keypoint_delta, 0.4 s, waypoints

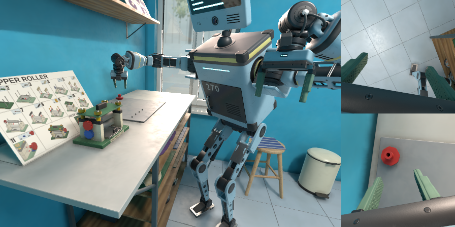R -358 249 1324, -6 92 39, 99 2 10, 59. L 317 103 512, -11 98 -18, -60 8 80, 110. Base. Camera 370, 1 32 95, 100 -4 0

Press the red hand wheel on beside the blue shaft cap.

R486524515473464550501465563 L500500500 B500500500
